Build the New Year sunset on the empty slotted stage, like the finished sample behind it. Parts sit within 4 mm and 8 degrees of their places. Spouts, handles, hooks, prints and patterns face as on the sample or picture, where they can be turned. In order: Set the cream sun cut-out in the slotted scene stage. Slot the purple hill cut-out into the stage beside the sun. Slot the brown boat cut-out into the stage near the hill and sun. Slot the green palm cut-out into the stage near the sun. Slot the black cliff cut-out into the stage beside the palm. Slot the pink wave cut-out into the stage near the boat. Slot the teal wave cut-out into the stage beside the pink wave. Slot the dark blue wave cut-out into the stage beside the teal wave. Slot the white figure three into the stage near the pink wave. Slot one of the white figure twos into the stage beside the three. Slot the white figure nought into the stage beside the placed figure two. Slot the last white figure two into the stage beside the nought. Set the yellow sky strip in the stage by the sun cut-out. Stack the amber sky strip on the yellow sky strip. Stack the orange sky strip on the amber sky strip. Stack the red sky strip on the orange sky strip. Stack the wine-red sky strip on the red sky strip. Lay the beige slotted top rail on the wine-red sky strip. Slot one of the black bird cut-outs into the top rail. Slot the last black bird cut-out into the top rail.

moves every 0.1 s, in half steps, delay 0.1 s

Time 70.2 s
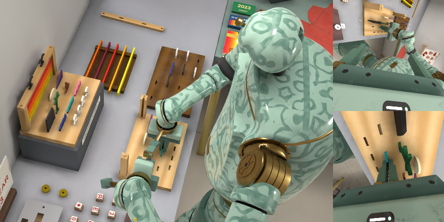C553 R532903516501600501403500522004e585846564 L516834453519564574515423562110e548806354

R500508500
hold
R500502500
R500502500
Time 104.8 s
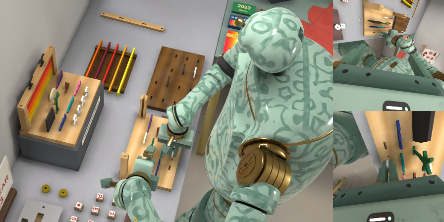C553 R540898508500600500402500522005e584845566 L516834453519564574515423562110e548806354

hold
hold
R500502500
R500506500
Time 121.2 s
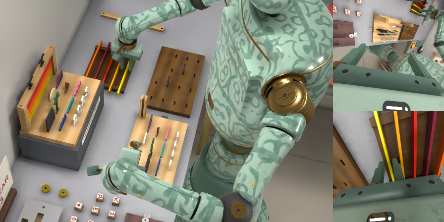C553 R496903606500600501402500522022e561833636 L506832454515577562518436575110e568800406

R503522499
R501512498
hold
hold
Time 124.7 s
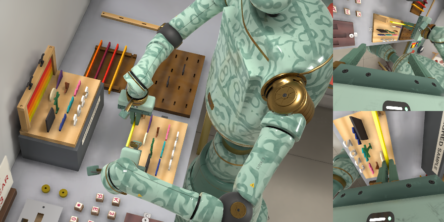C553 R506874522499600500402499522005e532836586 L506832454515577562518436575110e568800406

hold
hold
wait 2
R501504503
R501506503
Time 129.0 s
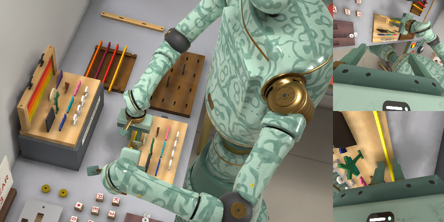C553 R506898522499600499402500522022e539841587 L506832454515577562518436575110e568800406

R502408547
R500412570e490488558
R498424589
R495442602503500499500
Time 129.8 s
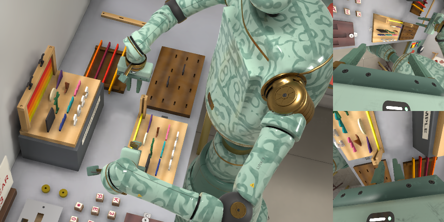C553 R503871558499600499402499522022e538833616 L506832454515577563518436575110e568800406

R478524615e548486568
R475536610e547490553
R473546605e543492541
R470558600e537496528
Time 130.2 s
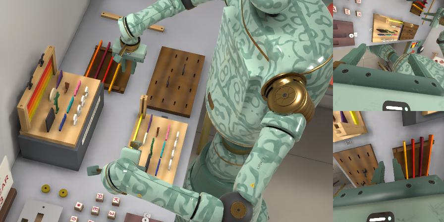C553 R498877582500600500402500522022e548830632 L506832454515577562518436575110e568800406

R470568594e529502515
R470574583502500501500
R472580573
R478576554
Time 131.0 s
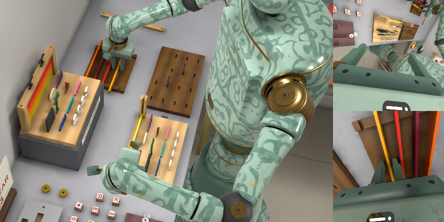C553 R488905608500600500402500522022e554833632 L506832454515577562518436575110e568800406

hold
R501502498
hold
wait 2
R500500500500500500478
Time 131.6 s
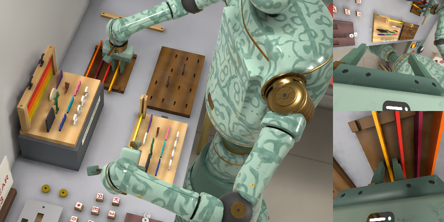C553 R488908608500600500402500522022e554834631 L506832454515577562518436575110e568800406

hold
hold
hold
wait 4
R502486501
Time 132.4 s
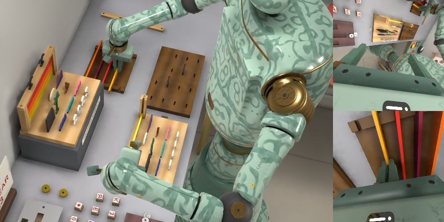C553 R488908608500600500402500522005e554834631 L506832454515577562518436575110e568800406

R503472499
R507460488
R513450475
R523442449
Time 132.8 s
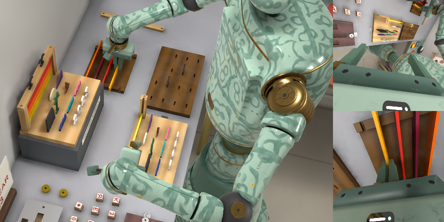C553 R488902607499600500402499522005e554832633 L506832454515577562518436575110e568800406

R532438424e500504494
R534440410
R533444403
R530448398
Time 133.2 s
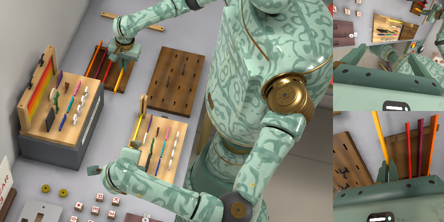C553 R495889592499600501402499522005e554832633 L506832454515577562518436575110e568800406

R527452395
R525456394e460516445
R524458394e459514438
R520460390e450508431
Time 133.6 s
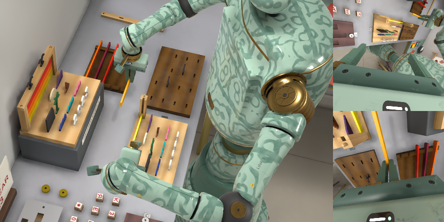C553 R501879570500600501402499522005e547835624 L506832454515577562518436575110e568800406

R519464390e448502426
R515468388e442492424
R511472387e438480424
R508482390
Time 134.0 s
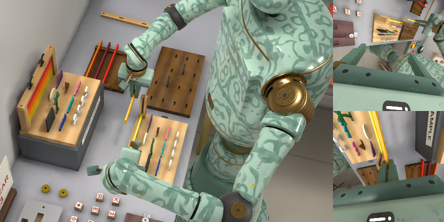C553 R505871546500600501402499522005e536835608 L506832454515577562518436575110e568800406

R505494398
R502510424
R499522455
R501524479
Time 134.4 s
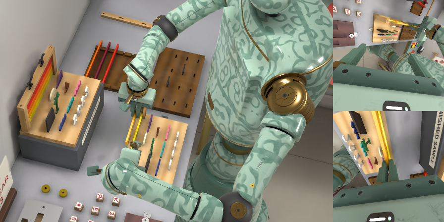C553 R506870524500600501402500522005e528833590 L506832454515577562518436575110e568800406

R499520496
R499512502
R501508503
Re509506499
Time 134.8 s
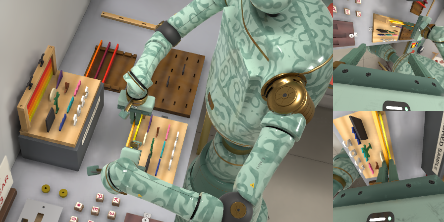C553 R506874522500600500402500522005e531835588 L506832454515577562518436575110e568800406

R500500500
hold
hold
hold
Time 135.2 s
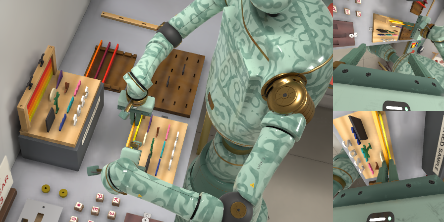C553 R506875522500600500402500522005e532835587 L506832454515577562518436575110e568800406

R500502500
R500506500
R502508501
R502506501
R500506500
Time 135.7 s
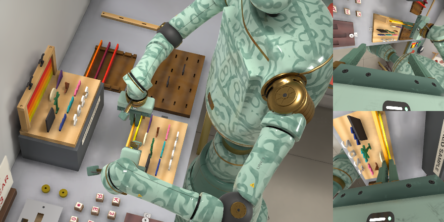C553 R506876522500600500402500522005e532836587 L506832454515577562518436575110e568800406

R500508500
R500512500
R500512500
R500508500
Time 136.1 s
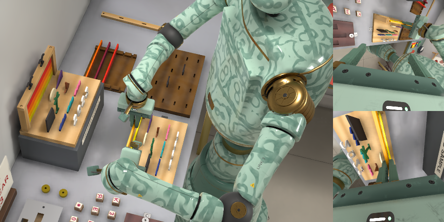C553 R506878522500600500402500522005e533837587 L506832454515577562518436575110e568800406

R502504501
R502502501
hold
hold
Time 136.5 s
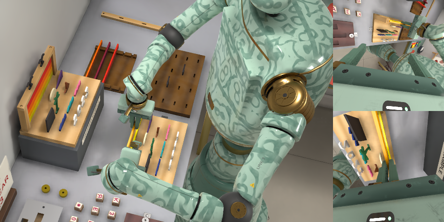C553 R506880522500600500402500522005e534837587 L506832454515577562518436575110e568800406

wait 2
R500508500
R500520500
R500536500497500501500
R499548502
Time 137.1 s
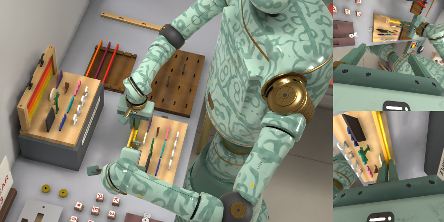C553 R506882522500600500402500522005e534837587 L506832454515577562518436575110e568800406

R501554503
R500552500500500500500
R500544500
R500534500
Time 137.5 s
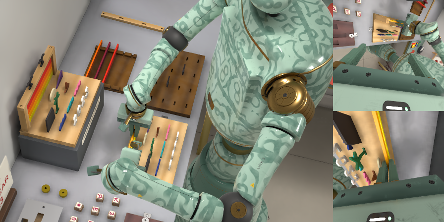C553 R506893522500600500402500522005e537840587 L506832454515577562518436575110e568800406

R501524503
R501516503
R500508500
hold
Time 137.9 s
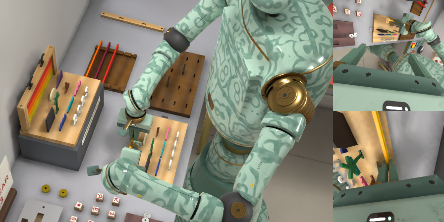C553 R506899522500600499402500522005e539840586 L506832454515577562518436575110e568800406

hold
R500502500500500500517
hold
hold
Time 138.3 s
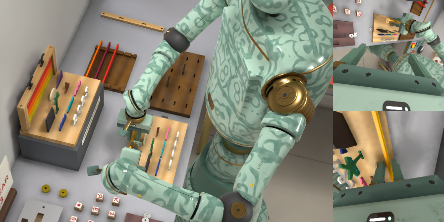C553 R506899522500600499402500522022e539840586 L506832454515577562518436575110e568800406

hold
R502496501
R502494501
R500488500
R500482500
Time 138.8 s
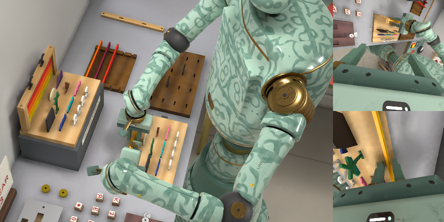C553 R506899522500600499402500522022e539840586 L506832454515577562518436575110e568800406

R501470504
R501458509
R500444523
R500432547
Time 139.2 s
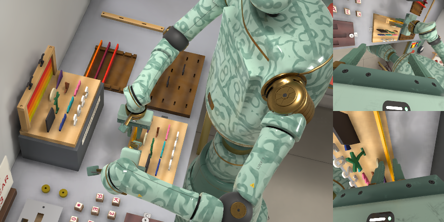C553 R506893523499600499402500522022e538840588 L506832454515577562518436575110e568800406

R498428571
R494434587e490482575
R489446596e494476581
R483456600e497472586
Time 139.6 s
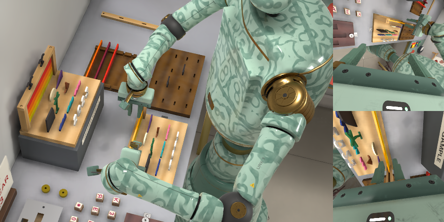C553 R505878536499600499402499522022e535837601 L506832454515577563518436575110e568800406

R477466604e501468585
R473478605e509470580
R466486605503500499500e519472571
R463496603e523476561
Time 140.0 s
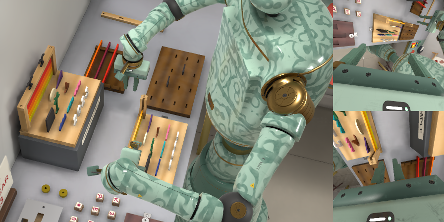C553 R500870558499600499402500522022e536831620 L506832454515577562518436575110e568800406

R457506601e524482551
R451516599e524488539
R449524594e518492526
R447532589e512498513
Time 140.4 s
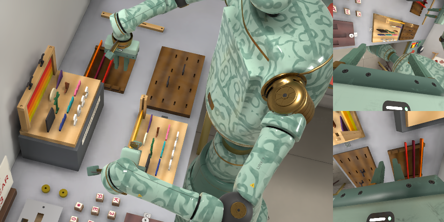C553 R491871580500600500402500522022e541827631 L506832454515577562518436575110e568800406

R444540584e504504499
R442548579
R440558572
R441566564
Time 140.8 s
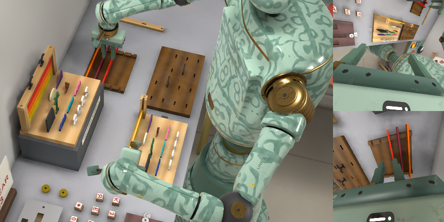C553 R478880599501600500402501522022e542827632 L506832454515577562518436575110e568800406

R444572554
R450578544
R465574528
R481560512
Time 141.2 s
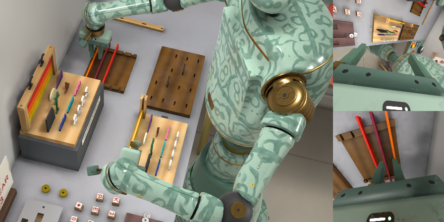C553 R466895612501600500402501522022e536828624 L506832454515577562518436575110e568800406

R492544504
R498536499
R499522497
R499510496
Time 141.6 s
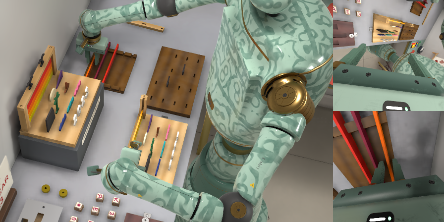C553 R463906614500600500402500522022e531828617 L506832454515577562518436575110e568800406

hold
hold
hold
R502500501500500500478
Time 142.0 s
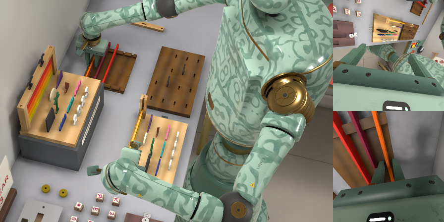C553 R463907613500600500402500522022e531828616 L506832454515577562518436575110e568800406

hold
hold
hold
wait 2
R500486500
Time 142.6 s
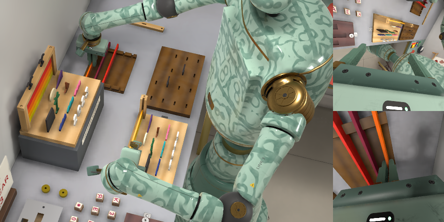C553 R463908613500600500402500522005e531828617 L506832454515577562518436575110e568800406

R502474501
R512466502
R526460499
R553452496
